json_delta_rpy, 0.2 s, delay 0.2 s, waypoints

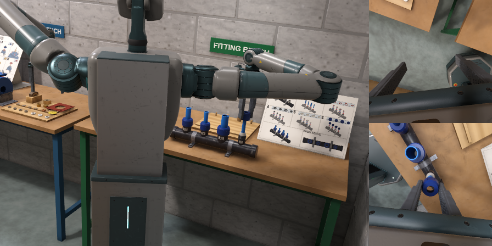R 313 -470 193, 0 0 -100, 41 -91 0, 41. L 569 447 179, 0 0 -100, 0 -100 0, 128. Base. Camera -1213 -61 717, 93 -9 -35, -6 -99 8

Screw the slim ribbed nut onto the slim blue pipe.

{"right": {"position": {"x": 0.0, "y": -0.3, "z": -30.6}, "rotation": {"roll": 0.0, "pitch": -0.1, "yaw": 0.0}, "grip": 0.24}, "left": {"position": {"x": -0.2, "y": 0.0, "z": 0.1}}, "base": {"forward": -0.1, "left": -0.5, "turn_left": 0.0}}
